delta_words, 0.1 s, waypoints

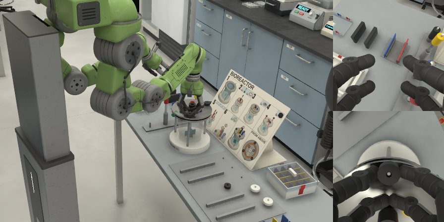R 128 844 1509, 1 100 0, -99 1 15, 20, tips 19 -17 146, 18 19 146, -18 7 142, -18 -5 142. L 2 786 1768, 43 75 50, 76 0 -65, 32, tips 18 24 147, 18 -24 147, -18 -25 147, -18 24 147. Base. Camera 1033, 2 49 87, 100 -3 0

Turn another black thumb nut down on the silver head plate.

R right 10 up 1 near 5 cw 43 close 14t500515494i500480492m500494497r500507497 L right 0 tipaway 0 open 1i500500501m500500499r500500500 B500500500
